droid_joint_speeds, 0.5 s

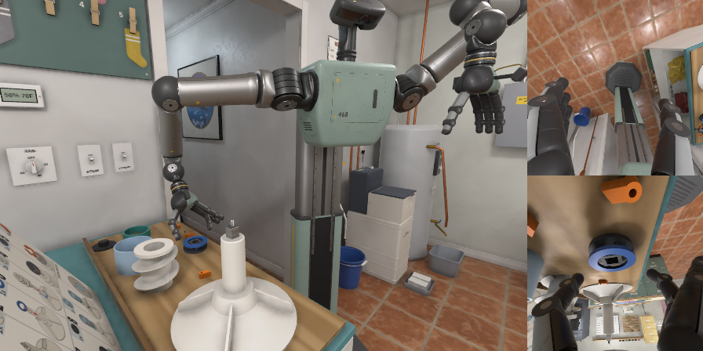R joints 114 89 109 94 81 14 -19, 25 -546 73, 56 25 -79, -37 93 3, 94, tips 0 -57 145, 23 103 129, 0 55 147, -23 101 130. L joints 144 37 -115 131 -69 38 -88, 382 152 412, 0 0 -100, 0 -100 0, 126, tips 0 76 145, 23 -74 147, 0 -74 147, -23 -74 147. Torso joints 918. Base. Camera 856 -541 425, -94 28 -20, 28 96 -1

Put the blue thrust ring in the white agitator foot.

[0.04, 0.01, 0.04, -0.09, -0.09, 0.09, -0.04, 0.25, 0.000, 0.000, 0.000, 0.000, 0.000, 0.000, 0.000, 0.000, 0.000, 0.000, 0.000, 0.000, 0.00, 0.00, 0.00, 0.00, 0.00, 0.00, 0.00, 0.00, 0.000, 0.000, 0.000, 0.000, 0.000, 0.000, 0.000, 0.000, 0.000, 0.000, 0.000, 0.000, 0.000, 0.000, 0.000, 0.000]
